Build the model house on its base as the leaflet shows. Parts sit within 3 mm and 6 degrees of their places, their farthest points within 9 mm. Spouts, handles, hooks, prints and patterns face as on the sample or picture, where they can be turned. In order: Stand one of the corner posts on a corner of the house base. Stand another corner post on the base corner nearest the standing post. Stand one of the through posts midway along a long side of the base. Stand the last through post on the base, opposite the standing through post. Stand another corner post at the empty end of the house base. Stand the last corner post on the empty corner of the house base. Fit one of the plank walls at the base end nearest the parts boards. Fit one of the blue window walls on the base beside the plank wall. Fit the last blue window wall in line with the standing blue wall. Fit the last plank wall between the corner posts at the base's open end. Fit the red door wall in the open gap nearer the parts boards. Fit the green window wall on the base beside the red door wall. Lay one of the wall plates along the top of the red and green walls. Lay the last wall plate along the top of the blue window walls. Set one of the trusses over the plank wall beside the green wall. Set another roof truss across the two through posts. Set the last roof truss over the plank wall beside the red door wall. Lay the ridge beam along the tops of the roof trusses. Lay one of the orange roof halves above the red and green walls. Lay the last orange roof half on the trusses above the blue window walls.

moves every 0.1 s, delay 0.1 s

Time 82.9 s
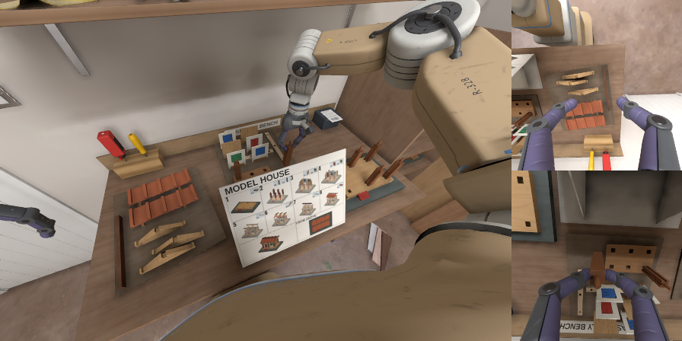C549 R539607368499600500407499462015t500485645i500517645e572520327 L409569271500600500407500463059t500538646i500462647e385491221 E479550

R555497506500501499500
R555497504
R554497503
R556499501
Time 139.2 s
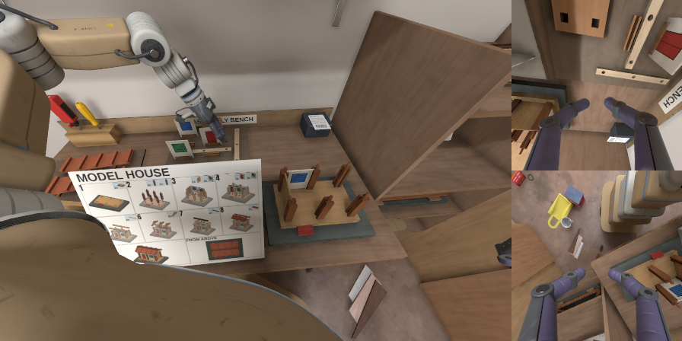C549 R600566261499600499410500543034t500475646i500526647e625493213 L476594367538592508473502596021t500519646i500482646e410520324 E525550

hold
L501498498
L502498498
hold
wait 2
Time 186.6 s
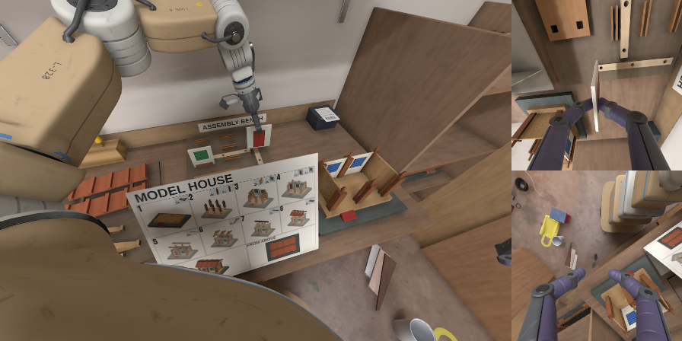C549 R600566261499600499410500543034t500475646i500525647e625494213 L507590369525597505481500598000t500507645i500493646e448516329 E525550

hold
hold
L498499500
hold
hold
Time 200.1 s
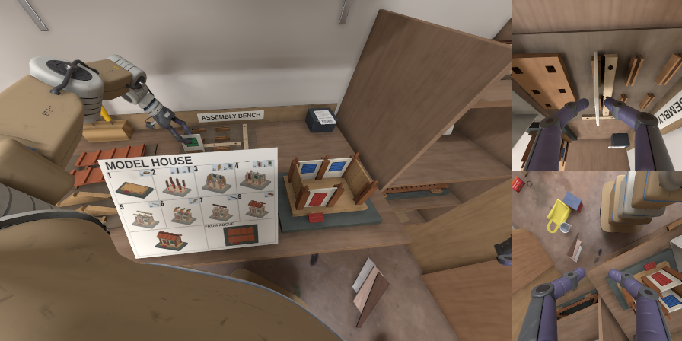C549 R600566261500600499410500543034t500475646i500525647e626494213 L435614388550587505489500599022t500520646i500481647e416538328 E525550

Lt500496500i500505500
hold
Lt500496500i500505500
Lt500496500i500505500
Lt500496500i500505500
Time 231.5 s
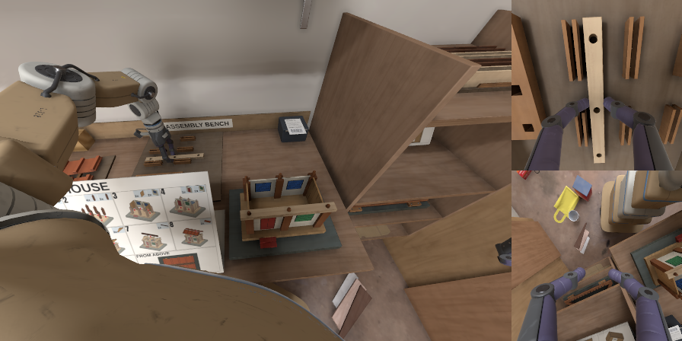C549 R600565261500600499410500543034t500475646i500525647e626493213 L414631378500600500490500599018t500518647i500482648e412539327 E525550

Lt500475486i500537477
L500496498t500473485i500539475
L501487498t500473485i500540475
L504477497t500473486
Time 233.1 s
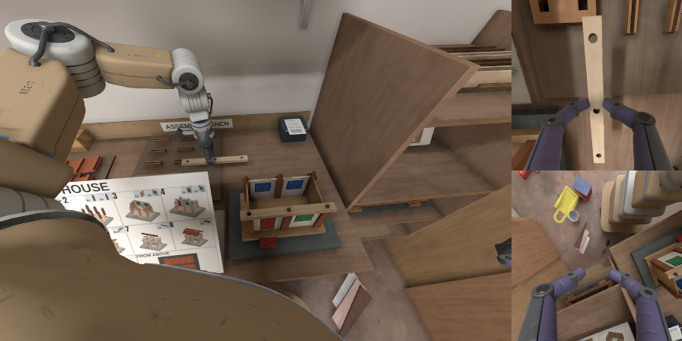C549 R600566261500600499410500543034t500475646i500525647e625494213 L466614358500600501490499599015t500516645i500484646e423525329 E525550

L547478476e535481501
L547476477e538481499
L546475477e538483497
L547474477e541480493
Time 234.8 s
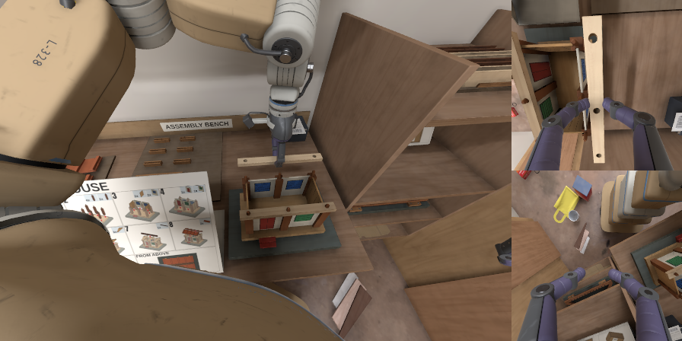C549 R600566261499600499410500543034t500475646i500525647e625494213 L519587333500600500490500600015t500516645i500484646e467503319 E525550

L496500500
L496500500
hold
hold
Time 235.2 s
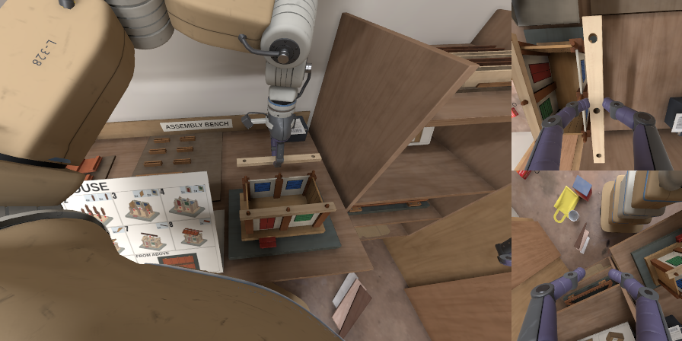C549 R600566261499600499410500543034t500475646i500525647e625494213 L518588333500600500491500600015t500516645i500484646e466503319 E525550

hold
L499500490
L500502481499500499500
L500505480
L499506484
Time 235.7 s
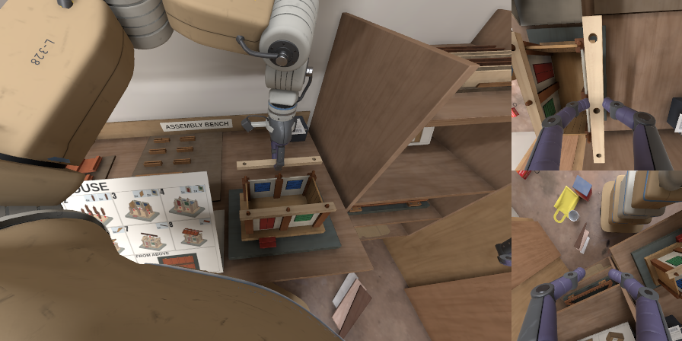C549 R600566261499600499410500543034t500475646i500525647e625494213 L518588330501600500491501600015t500516645i500484646e465503320 E525550

L499503491499500500500
L499500496
hold
hold
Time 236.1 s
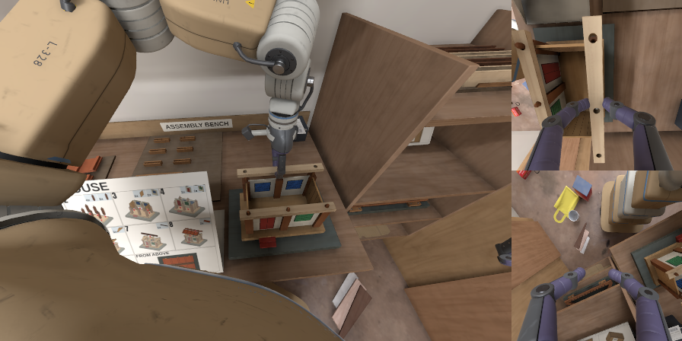C549 R600566261499600499410500543034t500475646i500525647e625494213 L519590326501600499490502600015t500516645i500484646e466504320 E525550

L498502499
L498506499
L498508499
L498507500
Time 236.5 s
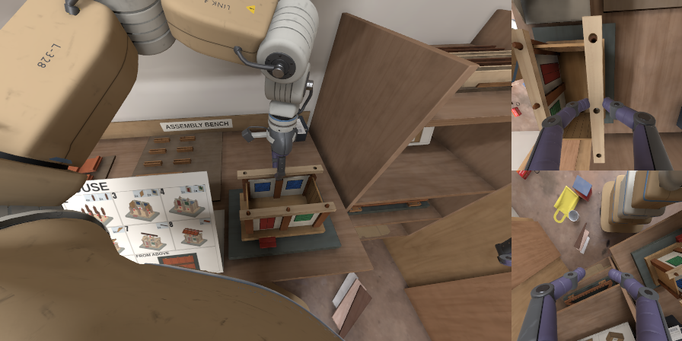C549 R600566261499600499410500543034t500475646i500525647e625494213 L519592326501600498490502600015t500516645i500484646e466505321 E525550

L499507500
L499507499
L499507499500500499500
L498507499
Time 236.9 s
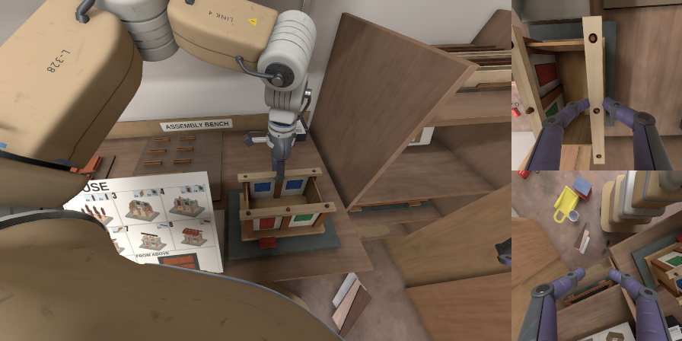C549 R600566261499600499410500543034t500475646i500525647e625494213 L519595326501600498490502600015t500516645i500484646e466507322 E525550

L498507499
L498508499
hold
hold
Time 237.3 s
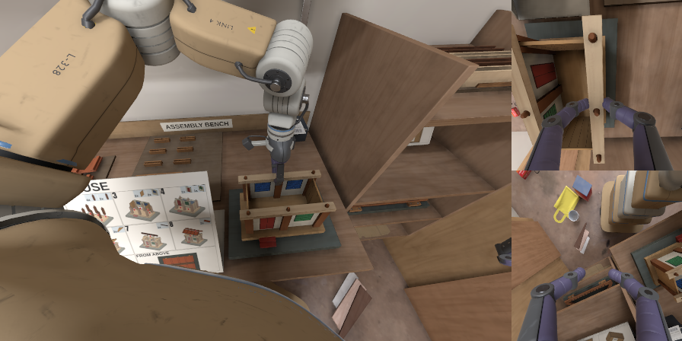C549 R600566261499600499410500543034t500475646i500525647e625494214 L519597326502600498490502600015t500515645i500484646e466509323 E525550

L499502499t500480491i500532484
L499500499t500493497i500512496
L498499499t500501500i500499500
L498498500t500503500i500497500
L498490500t500504500i500496500
L497480500t500506500i500494500
L492476502
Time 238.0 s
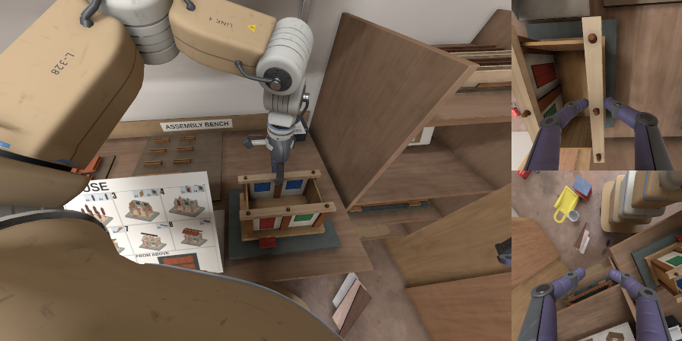C549 R600566261499600499410500543034t500475646i500525647e625494213 L519596326502600498490502600022t500519645i500480647e466508322 E525550

L484479507500501500500t500503501i500497500
L471486516500503500500
L459494524500505500500
L452502527500505500500e462498507
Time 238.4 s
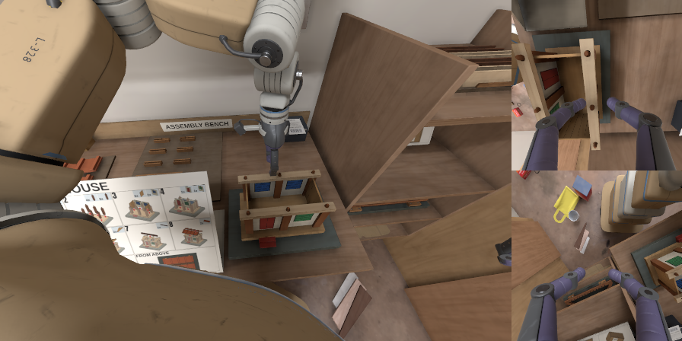C549 R600566261499600500410500543034t500475646i500525647e625494213 L512588329502600498492502600031t500524646i500476647e459504322 E525550

L450506528500505501500
L451507527501505501500
L452508526501505500500
L450508525501505500500
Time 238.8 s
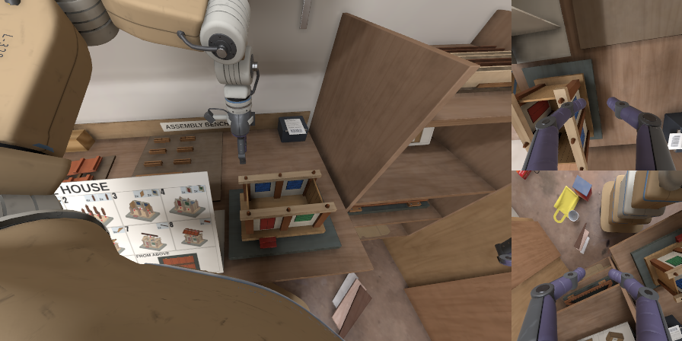C549 R600566261499600499410500543034t500475646i500525647e625494213 L493590341502600498500502600031t500524646i500476647e442504325 E525550

L450508524501505501500
L450507524500505501500
L450507524500505501500e475505497
L449506523501505501500e476505496
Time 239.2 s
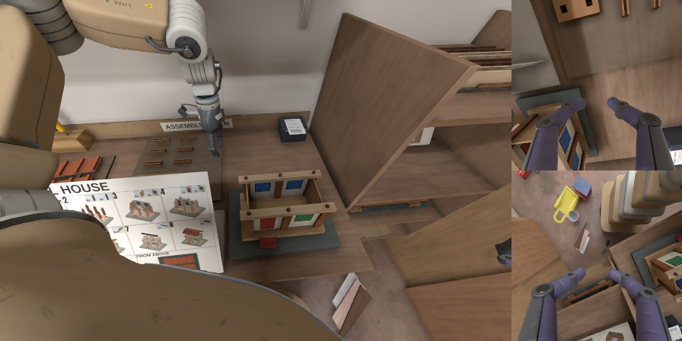C549 R600566261499600499410500543034t500475646i500525647e626494213 L472594352502600498508502600031t500524646i500476647e427507325 E525550

L450505522501505501500e479505496
L449505522501505500500e480510497
L449505522501505500500e482512498
L450505521501505501500e486512499
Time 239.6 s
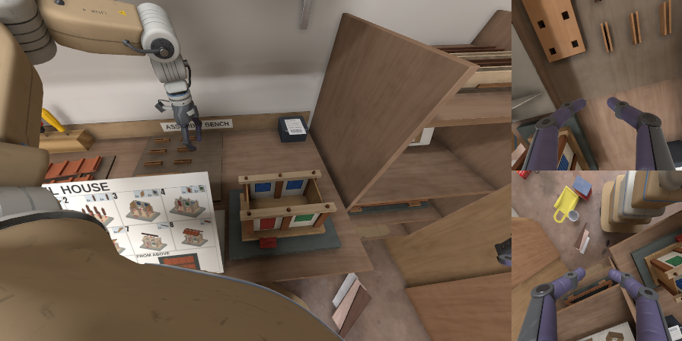C549 R600566261499600499410500543034t500475646i500525647e626494213 L451597362501600499515501599031t500524646i500476647e417510323 E525550

L453504519501505501500e491511501
L463503514501504501500e496510502
L473502510e499507502
L487500505501501501500e502504502
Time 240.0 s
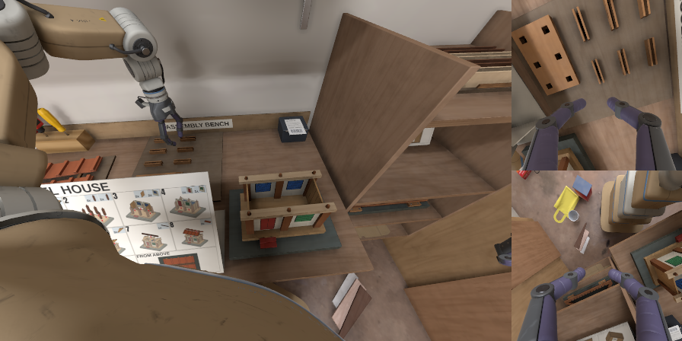C549 R600566261500600499410500543034t500475646i500525647e626494213 L431600371501600499521501598031t500524646i500476647e411515322 E525550

hold
hold
hold
hold
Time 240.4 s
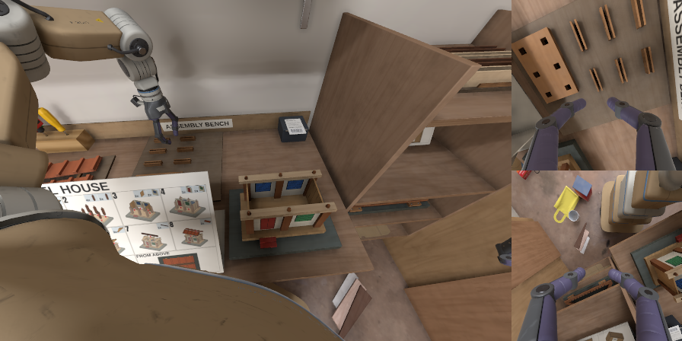C549 R600565261500600499410500543034t500475646i500525647e626493213 L428600372501600499522500598031t500524646i500476647e411515322 E525550

hold
L502498498
L503498497
hold
hold
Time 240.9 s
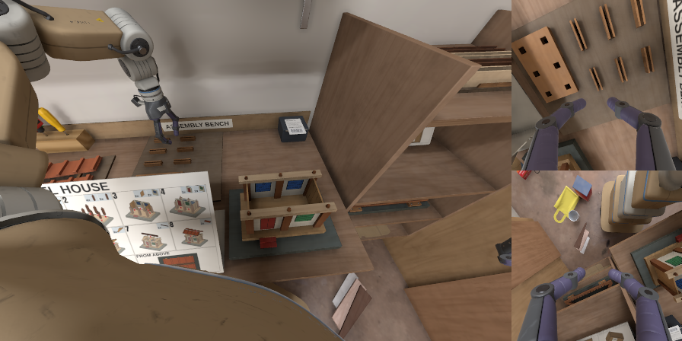C549 R600565261500600499410500543034t500475646i500525647e626493213 L428600372501600500522500598031t500524646i500476647e411515322 E525550

hold
B498502504
B492506515
B484511529
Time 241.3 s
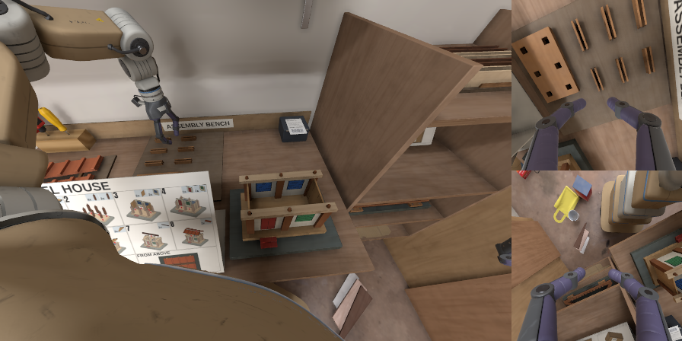C550 R600566261499600499410500543034t500475646i500525647e625493212 L428600372500600499522500598031t500524646i500476647e411515323 E525550

B476517543
B469521555
B464524564
B460527572
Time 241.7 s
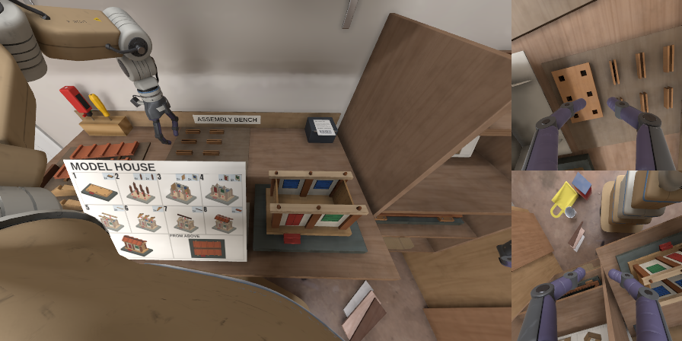C550 R600565260500600499410500543034t500475646i500525647e627493210 L428600371500600500522500598031t500524646i500476647e414515325 E525550

B458529576
B459528574
L501498499 B459527572
B464524564
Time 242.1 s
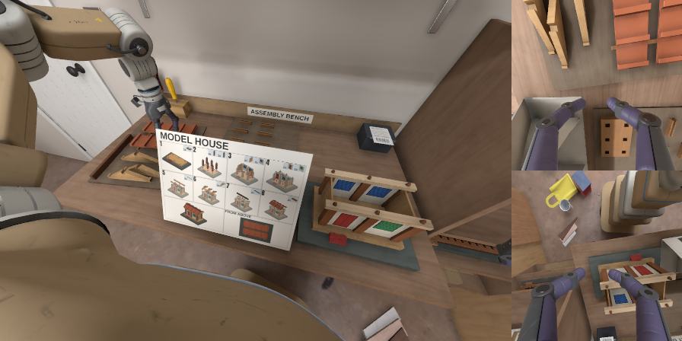C550 R600565260500600499410500543034t500475646i500525647e628493211 L428600372501600499522500598031t500524646i500476647e416515325 E525550

B469521556
B476517544
B483512531
B492506516
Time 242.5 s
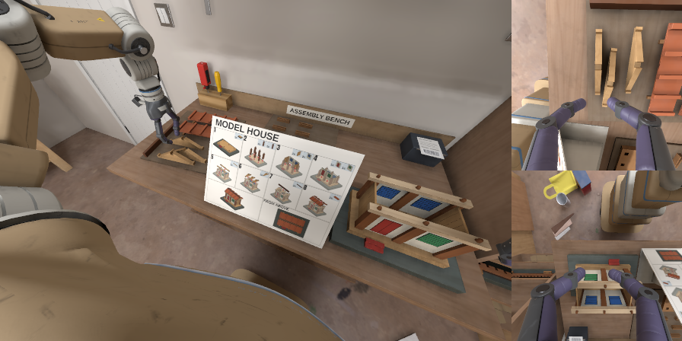C549 R601565261500600499410500543034t500475646i500525647e627494212 L429600372501600500522500598031t500524646i500476647e414515324 E525550

hold
hold
hold
hold
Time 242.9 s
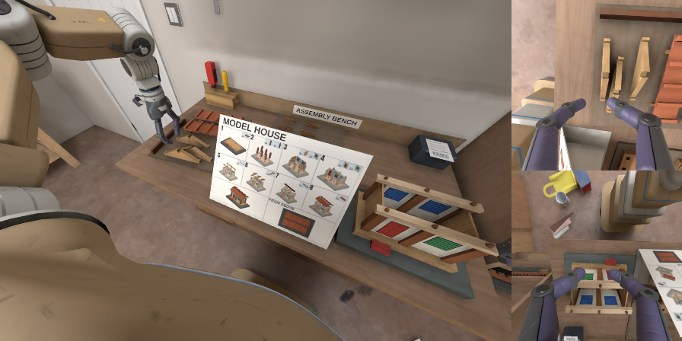C550 R600566261499600499410500543034t500475646i500525647e625494213 L429600372500600499522500598031t500524646i500476647e411515322 E525550

L491508503500502500500t500498500i500502500
L485518510501503500500t500495498i500506498e507516509
L482524515501504500500t500499500i500501500e508522510
L480525516501504500500i500501500e511525511
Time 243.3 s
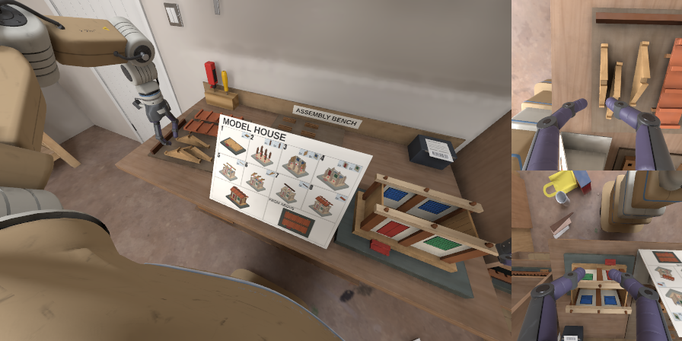C549 R600565261500600499410500543034t500475646i500525647e626494213 L425605375501600500525500597025t500521645i500479646e412518324 E525550

L483518516t500501501i500499501e518525512
L488511514501502501500
L494509510
L497510505
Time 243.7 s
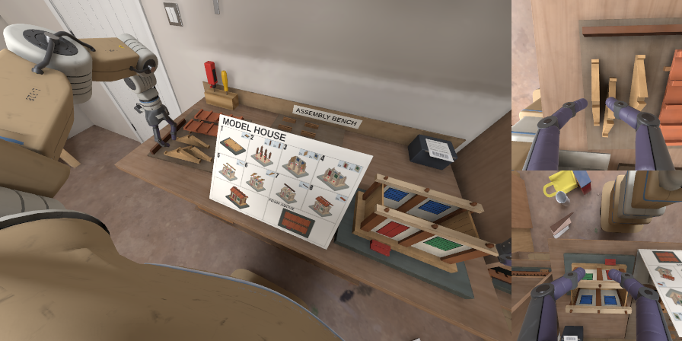C550 R600565261500600499410500543034t500475646i500525647e626493213 L418613382500600500529500596027t500522646i500478647e418528328 E525550

L499506501
L500501499
hold
hold
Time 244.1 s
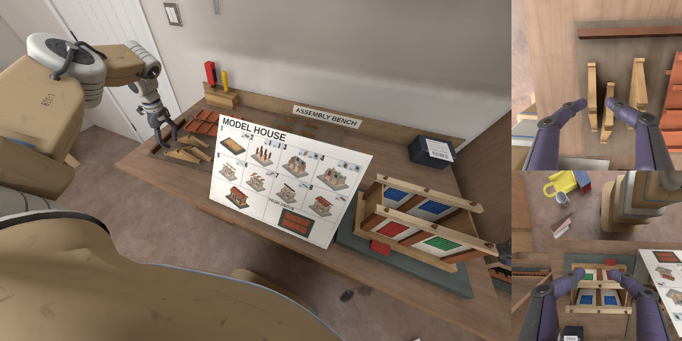C549 R600565260500600499410500543034t500475646i500525647e626493213 L417615383500600500529500596027t500522646i500478647e421531330 E525550

hold
hold
hold
L499498497
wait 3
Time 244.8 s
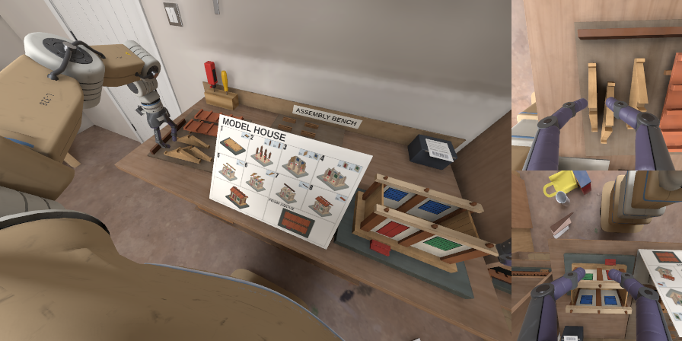C549 R600565261500600499410500543034t500475646i500525647e626493213 L417615383500600500529500596027t500522646i500478647e420530329 E525550

L505499493
L509500489500501500500
L510499489
L509499491500501499500
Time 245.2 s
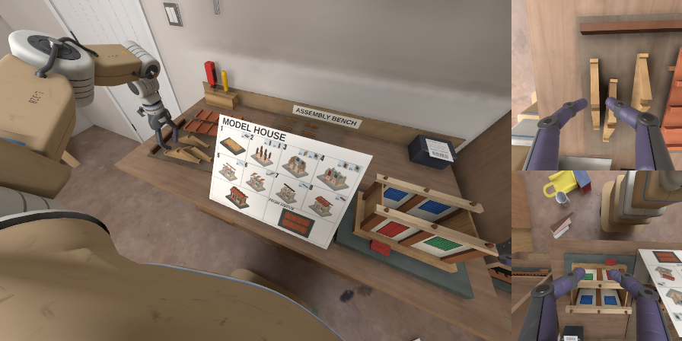C549 R600565261500600499410500543034t500475646i500525647e626493213 L419616381500600500530500595027t500522646i500478647e418529328 E525550

L506498494
hold
hold
hold
L500510498500501501500
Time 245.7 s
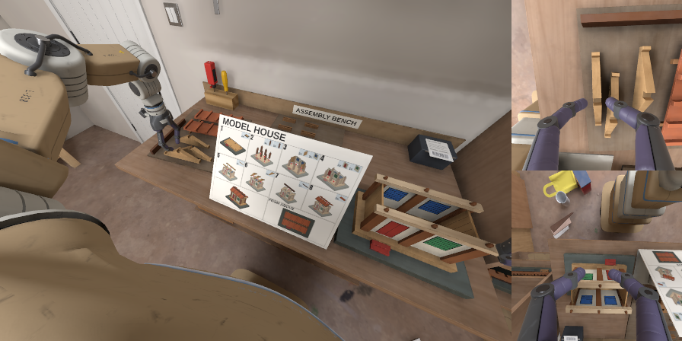C549 R600565261500600499410500543034t500475646i500525647e626493213 L421616380501600500530500595027t500522646i500478647e415529327 E525550

L500520498
L500523499
L500519499e506518503
L500510498e504513502
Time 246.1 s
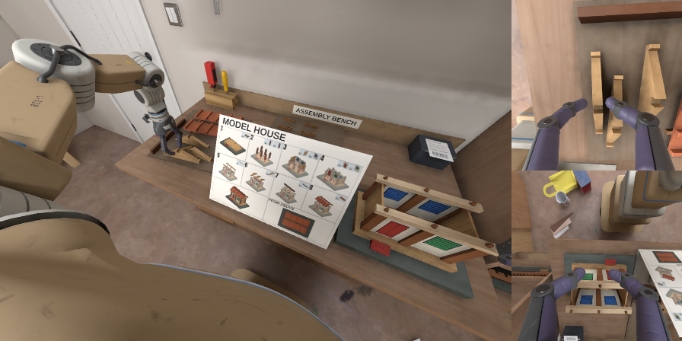C549 R600565261500600499410500543034t500475646i500525647e626493213 L421623380500600500531500595027t500522646i500478647e417533328 E525550

L500502498500500500500e504506503
R501500498
hold
hold
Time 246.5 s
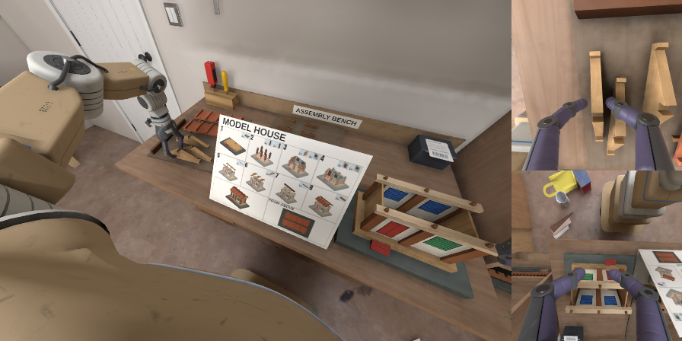C549 R600566261500600499410500543034t500475646i500525647e626494213 L421626380500600500531500595027t500522646i500478647e417536329 E525550

hold
L500499498t500494500i500505500
hold
Lt500494500i500505500
Lt500494500i500505500
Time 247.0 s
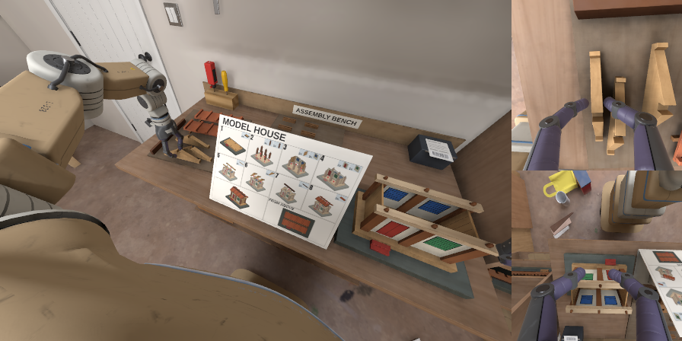C549 R600566261500600499410500543034t500475646i500525647e626494213 L421626380500600500531500595019t500517646i500481647e417536329 E525550

Lt500494500i500505500
Lt500499500i500501500
Lt500490495i500516493
Lt500480489i500531483
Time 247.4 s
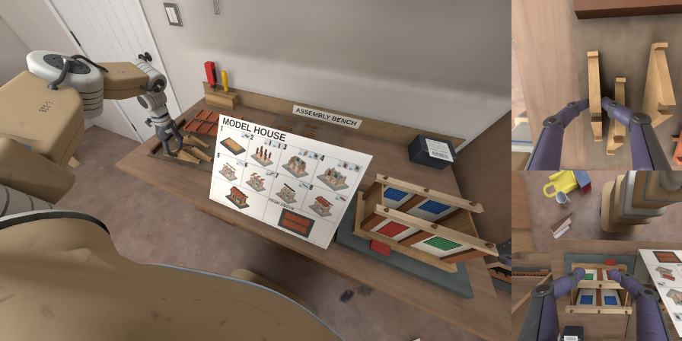C549 R600566261500600499410500543034t500475646i500525647e626494213 L421626380500600500531500595013t500513647i500484647e417536329 E525550

Lt500473483i500540474
Lt500474484i500539475
L500493498t500474485
L500486497t500475486
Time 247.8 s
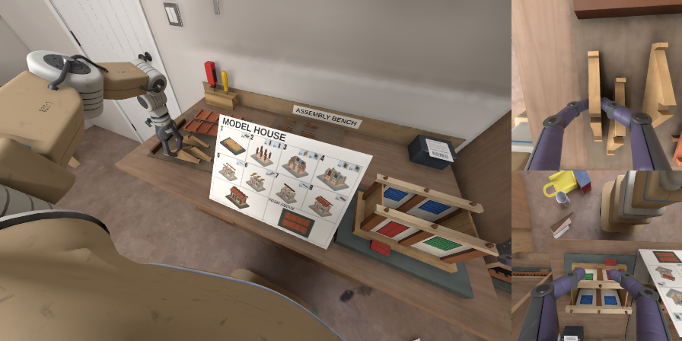C549 R600566261500600499410500543034t500475646i500525647e626494213 L421626380500600500531500595009t500511645i500485646e417536329 E525550

L497483494
L491485488500501500500
L490487486500502500500
L495486487500502500500
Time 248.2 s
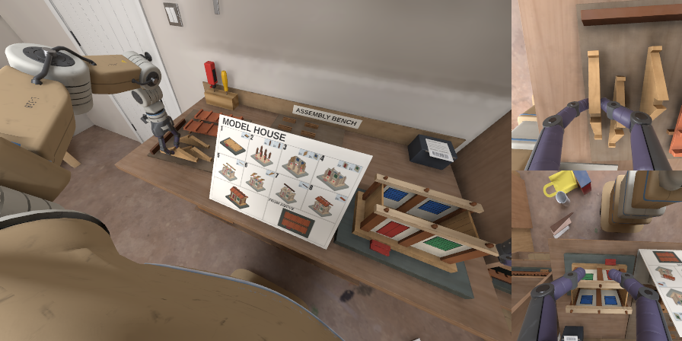C550 R600566261500600499410500543034t500475646i500525647e626494213 L419621378500600500532500595009t500511645i500485646e413532327 E525550

L506481492500503500500
L518473498500504500500
L527469503500505500500
L531468505499506500500
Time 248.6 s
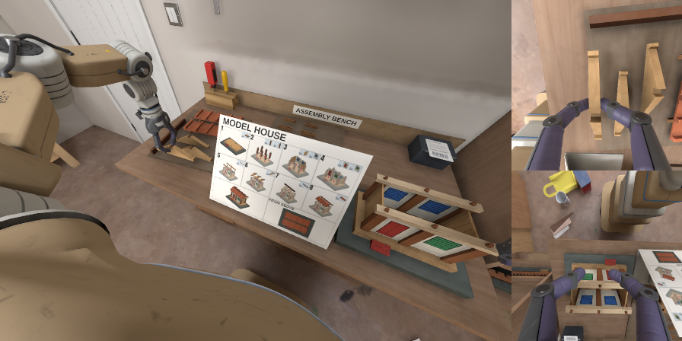C549 R600565261500600499410500543034t500475646i500525647e626494213 L421613375500600500536500593009t500511645i500485646e410528325 E525550

L529472505499505500500e529483508
L522478504500504500500e525485506
L514486502e516491503
L506494500500501500500
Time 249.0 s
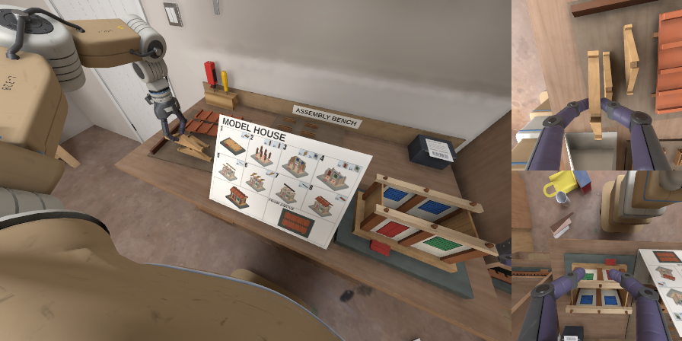C549 R600566261500600499410500543034t500475646i500525647e625494213 L432602378500600500543500590009t500511645i500485646e418521327 E525550

hold
hold
hold
hold
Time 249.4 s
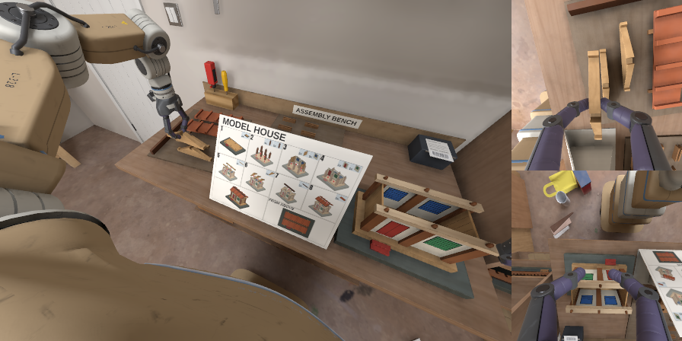C549 R600565261500600499410500543034t500475646i500525647e626494213 L434601378500600500543500590009t500511645i500485646e420520328 E525550

hold
B501499495
B503498486
L501498498 B505496474
B508493463
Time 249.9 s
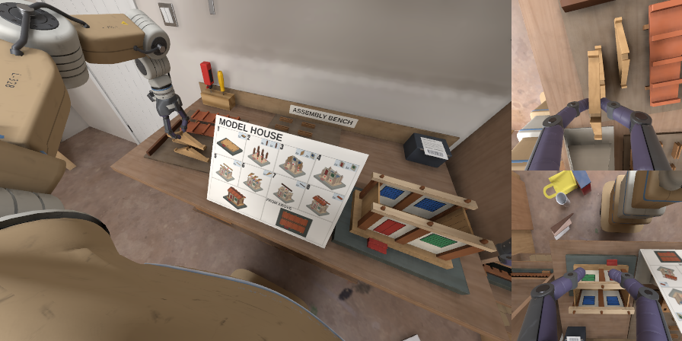C549 R600565261500600499410500543034t500475646i500525647e626494214 L434601379500600500543500590009t500511645i500485646e420520327 E525550

B510491454
B512490445
B513489437
Li500540474 B514487431
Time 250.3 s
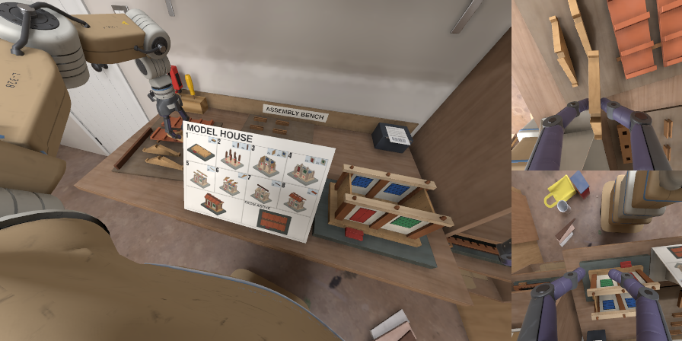C549 R600566261499600499410500543034t500475646i500525647e625494215 L434601378500600500543501590009t500511645i500485646e418520325 E525550

B516486424
B517485420
B517485419
B517484418
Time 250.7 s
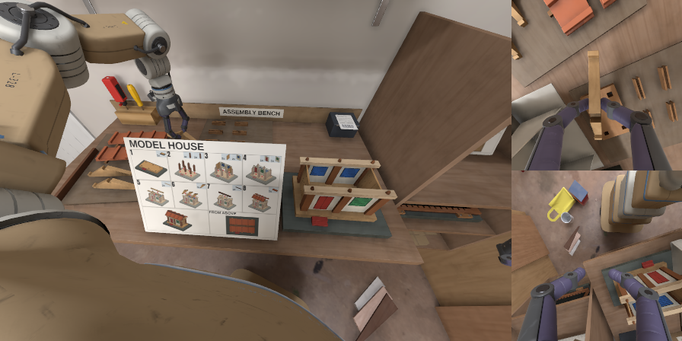C550 R600566260499600499410500543034t500475646i500525647e625494216 L434601378500600500543501590009t500511645i500485646e417520324 E525550

B517484419
B516485422
B515487427
B514488432
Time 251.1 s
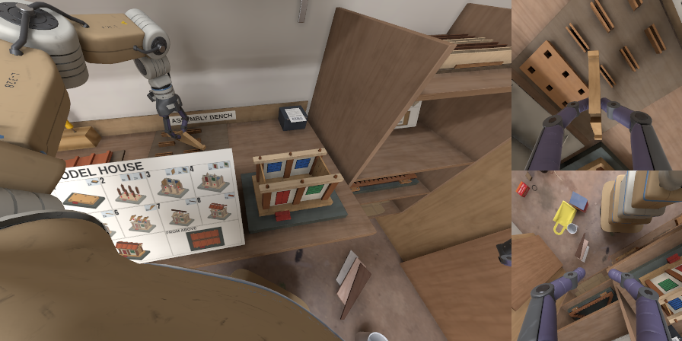C550 R600566260499600499410500543034t500475646i500525647e625494215 L434601378500600499543501590009t500511645i500485646e416520324 E525550

B513489439
B511490447
B509491455
B507493466
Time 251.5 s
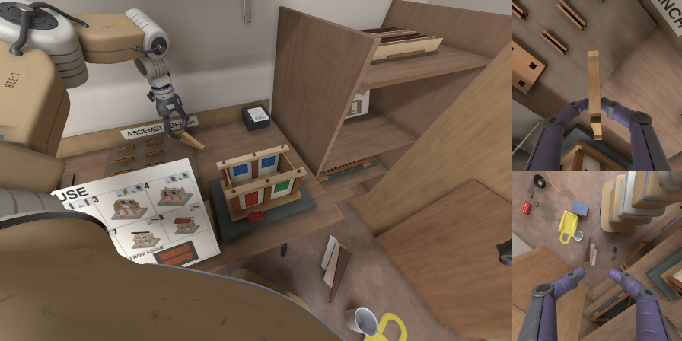C550 R600566260499600499410500543034t500475646i500525647e625494214 L434601378500600500543501590009t500511645i500485646e418520326 E525550

B505496477
B503498487
hold
hold
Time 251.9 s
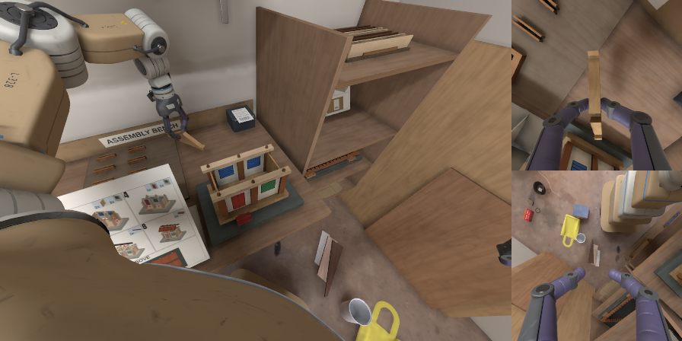C549 R600566260499600500410500543034t500475646i500525647e625494213 L434601378500600500543501590009t500511645i500485646e420520327 E525550

Lt500476487
hold
hold
L514495499500503500500
L528492500500506500500
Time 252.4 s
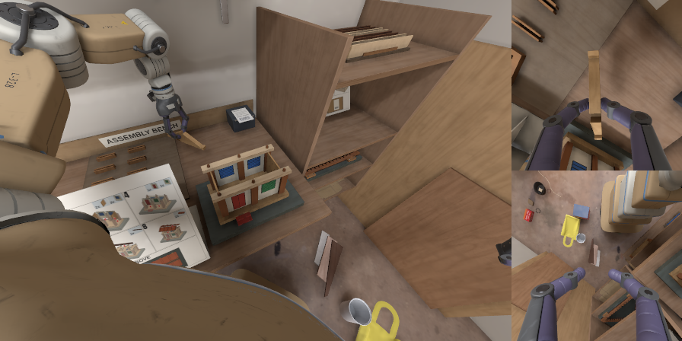C549 R600565261500600499410500543034t500475646i500525647e626494213 L434601378500600500543500590009t500511645i500485646e420520328 E525550

L542489502500509500500
L551487502499511500500e546493505
L555483499499512500500e551490502
L554478496500512500500
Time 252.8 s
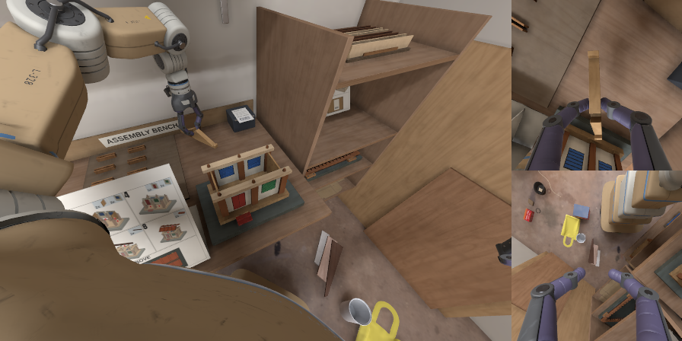C549 R600565261500600499410500543034t500475646i500525647e626493213 L450598380500600499554501584009t500511645i500485646e433518330 E525550

L549474489500511500500
L544470483499511499500e532480490
L541470476499512499500e524474487
L541472470499512500500
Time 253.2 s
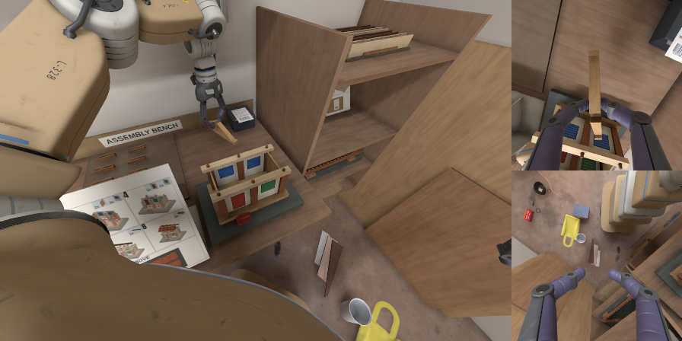C550 R600565260500600499410500543034t500475646i500525647e625493213 L471587376499600498568502574009t500511645i500485646e449511327 E525550

L543480468499512500500
L545488468499512500500e523488488
L546495467499512500500e526491488
L546498467499512500500
